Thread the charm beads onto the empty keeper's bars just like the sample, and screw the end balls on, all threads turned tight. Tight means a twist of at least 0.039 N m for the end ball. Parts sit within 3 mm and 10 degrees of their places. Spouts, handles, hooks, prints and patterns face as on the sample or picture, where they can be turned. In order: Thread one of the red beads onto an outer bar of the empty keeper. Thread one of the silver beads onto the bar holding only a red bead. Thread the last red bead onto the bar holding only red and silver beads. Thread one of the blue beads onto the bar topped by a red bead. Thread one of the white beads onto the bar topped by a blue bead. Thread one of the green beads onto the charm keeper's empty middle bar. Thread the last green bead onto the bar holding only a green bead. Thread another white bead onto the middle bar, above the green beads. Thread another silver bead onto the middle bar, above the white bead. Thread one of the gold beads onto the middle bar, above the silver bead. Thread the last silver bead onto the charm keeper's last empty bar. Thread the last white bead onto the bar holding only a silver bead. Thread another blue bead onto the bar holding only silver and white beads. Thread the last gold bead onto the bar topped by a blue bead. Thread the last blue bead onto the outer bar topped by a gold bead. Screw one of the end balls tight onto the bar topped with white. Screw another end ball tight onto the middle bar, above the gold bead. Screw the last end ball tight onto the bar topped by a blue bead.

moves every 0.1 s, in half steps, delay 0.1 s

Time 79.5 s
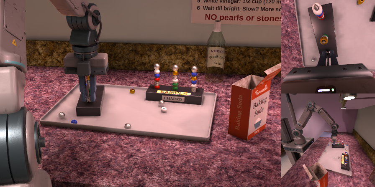C523 R456615510500600500600500494014e433503443

hold
hold
hold
R500498500
R500486500
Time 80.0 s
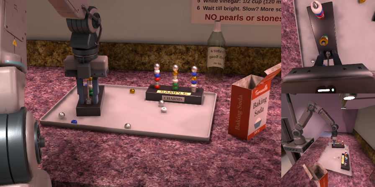C523 R456616510500600500600500494028e433503444

R500470500
R502446499
R502428499
R506430499
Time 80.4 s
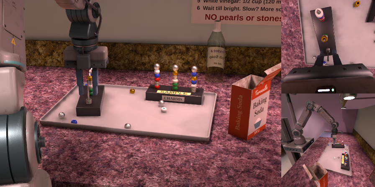C523 R456607510500600500600500493028e433501441

R519444500
R548466499
R576486499
R593506500
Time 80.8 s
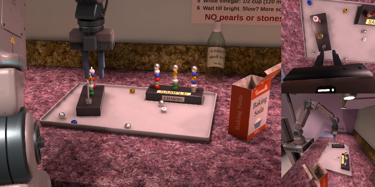C523 R464597510500600500600500494028e435497436

R598518500500502500500
R597526498
R597532498
R595538499500502500500e541532536
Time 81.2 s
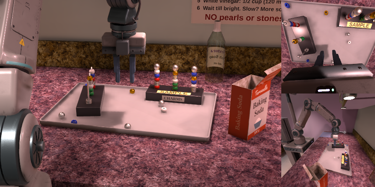C523 R485601510500600500600500493028e444501441

R592542498
R582546497
R571546497
R547540500
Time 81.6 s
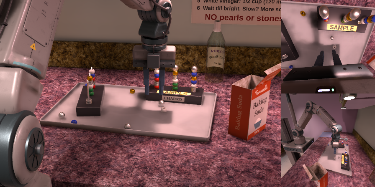C523 R504610509499600500600501492028e454508448

R523530500
R507514500
hold
hold
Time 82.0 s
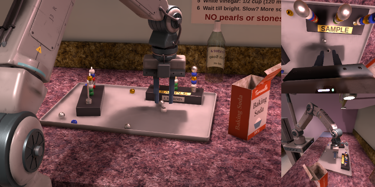C523 R509616509500600500600500492028e459513452

hold
R502514499
R501528497
R499532498
R500524500
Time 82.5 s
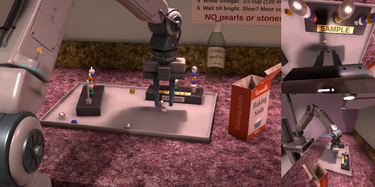C523 R509619509500600500600500492028e459514452

R500516500
R500508500
R500504500
hold
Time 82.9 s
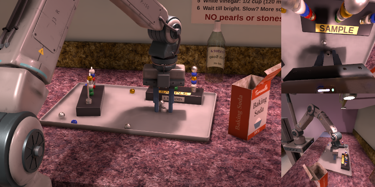C523 R508623509500600500600500492028e460515454

R502500499499502498484
hold
R500500500500500500500
hold
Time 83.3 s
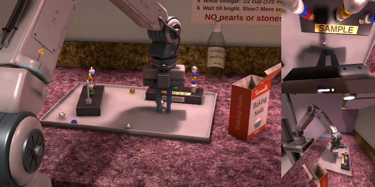C523 R509623509500600500600500491016e460515454

R500492500500500500496
R500478500
R486458499
R461438500
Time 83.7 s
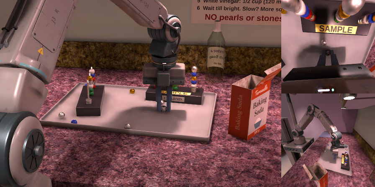C523 R509621509500600500600500491016e459515453

R436432501
R418436500
R409444501
R403450502
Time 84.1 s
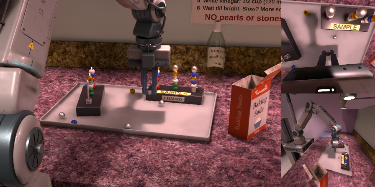C523 R496607509501600500600499491016e451506446

R401456501e447470466
R399460502e449474465
R401464501e457478467
R405468501e464482471
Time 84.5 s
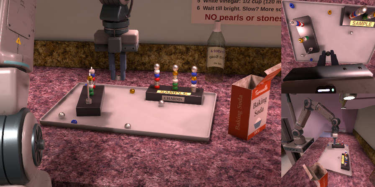C523 R475597510501600500600499491016e440499438

R421480501e470488478
R445492502
R471500501
hold
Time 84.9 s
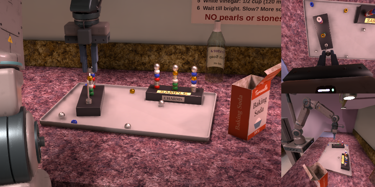C523 R457592510501600500600499491016e433496434

hold
hold
hold
R500510500
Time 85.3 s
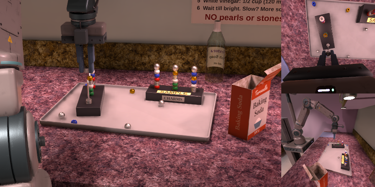C523 R456593510500600500600500491016e433496434

R500522500
R501526502
R501522502
R500518500
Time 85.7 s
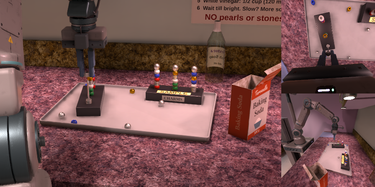C523 R456596510500600500600500491016e433497435

R499518498
R500526500
R500534500
R500536500
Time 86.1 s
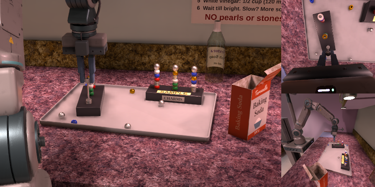C523 R456601510500600500600500491016e433498437

R500536500
R500538500
R500536500
R500522500
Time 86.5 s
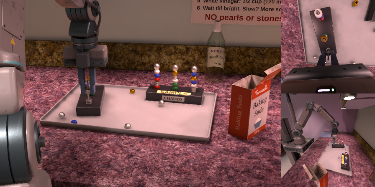C523 R456609510500600500600500491016e433501441

R500512500500500500513
hold
R500498500
R500482500
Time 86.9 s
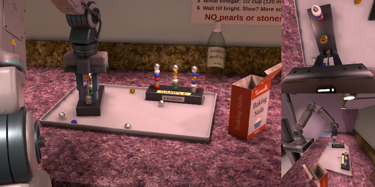C523 R456613510500600500600500491029e433502442

R500466500
R500442500
R499424505
R495426531
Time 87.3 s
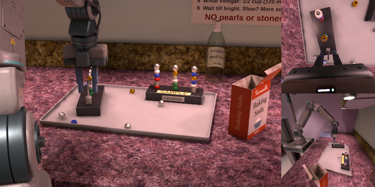C523 R456606510500600500600500491029e433500439

R490444562500502500500
R487468592500506500500
R484486605500508500500e489560574
R483504611500510500500
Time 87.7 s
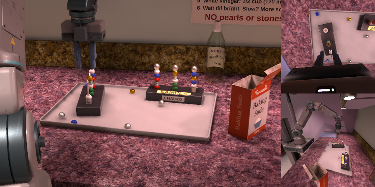C523 R454593522500600500599500489029e432502443

R482520609500510500500
R485540603502508499500
R487558592503508501500
R489578567503506501500
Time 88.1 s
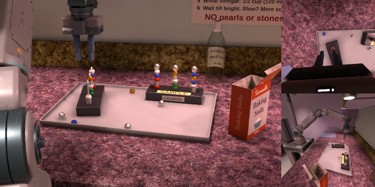C523 R450597545501600499598499482029e432521461

R495588543
R498570520500502500500
R500546507
R500522500
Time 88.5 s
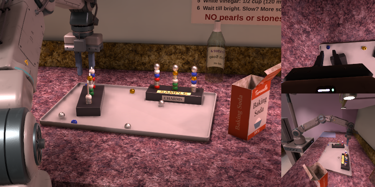C523 R449613555500600499598500479029e434537471

hold
hold
hold
R502514499
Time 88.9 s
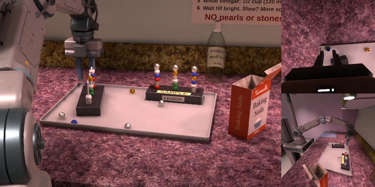C523 R448616555500600500598500479029e434538471

R502528499
R502532499
R502524499
R500516500
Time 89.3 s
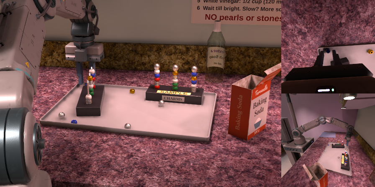C523 R449621555500600500598500479029e434539472

R500508500
R500504500
hold
hold
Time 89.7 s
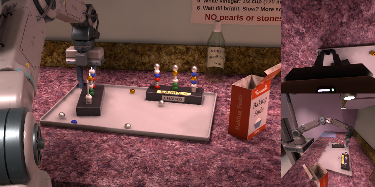C523 R449623555500600500598500479029e434540472

R500500500503500501484
hold
R500498500500500500500
hold
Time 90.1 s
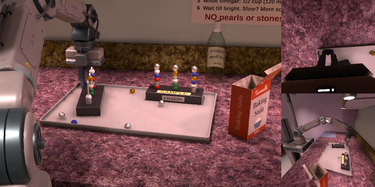C523 R449623555500600501598500479016e434539472

R500492500500500500495
R502476499
R501450497
R500422496
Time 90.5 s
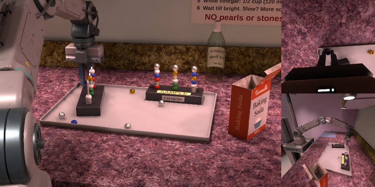C523 R449619555500600501598500479016e434538471

R502406480
R508408451e488424456
R512424423
R513442406
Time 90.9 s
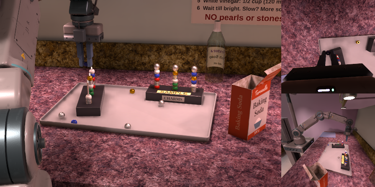C523 R450600548500600501598500479016e433527465

R517458396
R517470392
R516482390
R515492393
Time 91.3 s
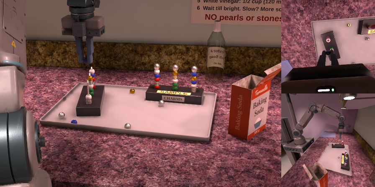C523 R453592526500600501598500479016e431506447

R515500412
R509506441
R505510469
hold
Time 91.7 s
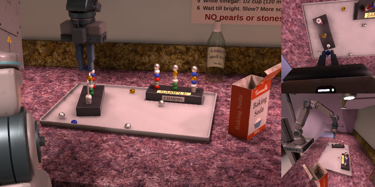C523 R456592509500600501598500479016e432496433

R502500499498500501500
hold
hold
R498512501
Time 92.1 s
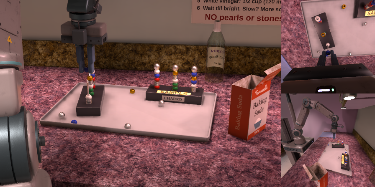C523 R456592509500600500598500479016e433496433

R498524501
R501526502
R500522500
R500518500
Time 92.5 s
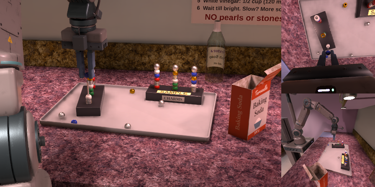C523 R456597509500600500598500479016e432497434

R500518500
R500528500
R500538500
R500542500e492514521
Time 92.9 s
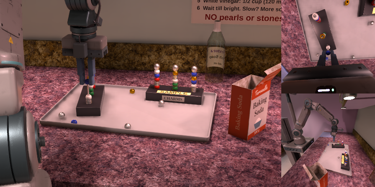C523 R456602509500600500598500479016e432498436

R500540500
R500526500
R500512500500500500512
R500504500
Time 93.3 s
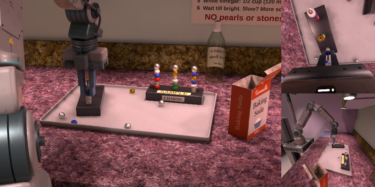C523 R456609509500600500598500479016e431501440

hold
hold
R500496500
R500486500
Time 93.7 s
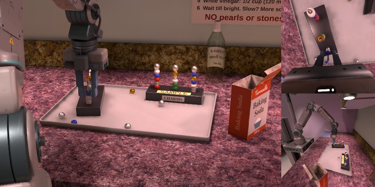C523 R456610509500600500598500479028e431501441

R500472500
R502454499
R505442504
R517450520500498500500
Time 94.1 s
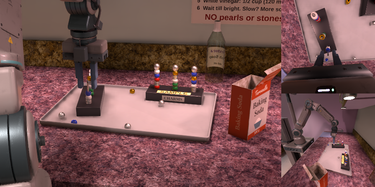C523 R456602509500600500598500479028e431499438

R533470539500496500500
R549494559500492500500
R559512572500486500500
R563526574500482500500
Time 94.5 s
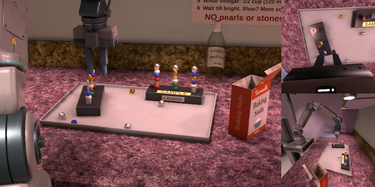C523 R464597519500600500599500484028e435501442

R562534572500482500500
R559540572502482499500
R556544569502484499500
R550548561500486500500
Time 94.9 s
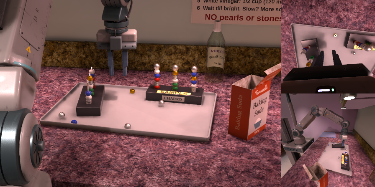C523 R477605535500600500600500497028e444515456

R544550553500490500500
R530542534
R514530515
R503514505
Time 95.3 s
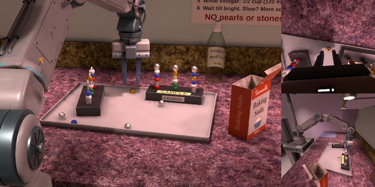C523 R485615544500600499600500503028e452530466

hold
hold
hold
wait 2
R502514499
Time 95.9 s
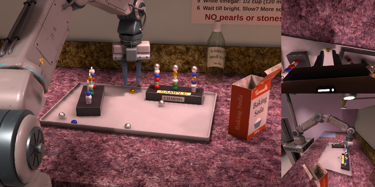C523 R485616544500600500600500503028e452531467

R502528499
R500530500
R500524500502498499500
R499516498
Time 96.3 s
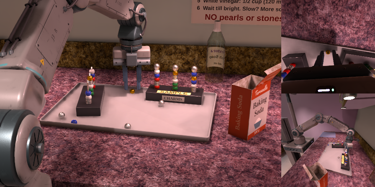C523 R486620544500600500600500503028e452533468

R499510498500500500500
R500504500
hold
hold
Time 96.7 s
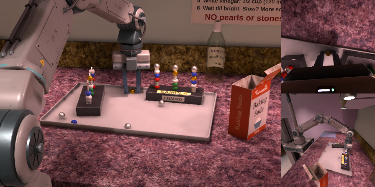C523 R485623544500600500600500504028e452534468

R500500500500500500484
hold
hold
hold
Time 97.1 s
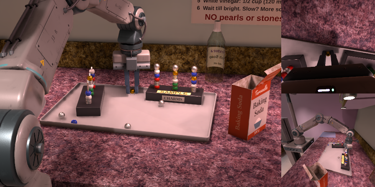C523 R485623544500600500600500504016e452534468

R502498499500500500496
R502486499
R499470498e491488493
R491446489e484470484
R479428477
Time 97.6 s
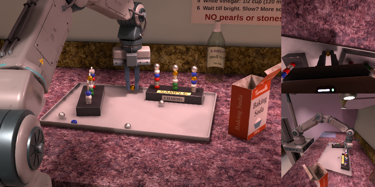C523 R485619544500600500600500503016e452532468

R466422460
R454430446
R446440437
R443448432
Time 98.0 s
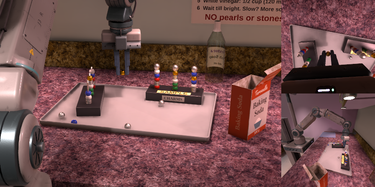C523 R477603535500600501600500504016e446518459

R441456428
R438464428
R439472429
R445480435
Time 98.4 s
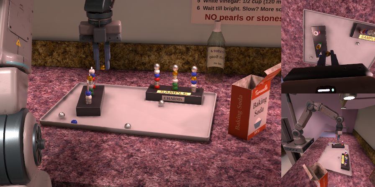C523 R464594519501600501600499504016e438503444

R459492452
R476502472
R490504487
hold
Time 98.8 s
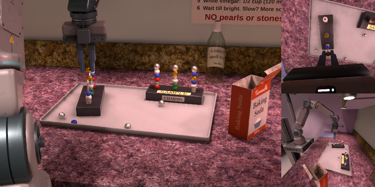C523 R457593510500600500600500503016e434496433

hold
hold
R499512503
R498522501
R500526500
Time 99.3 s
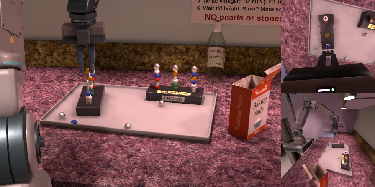C523 R456593510500600500600500504016e434496433

R500522500
R500520500
R500518500
R500520500
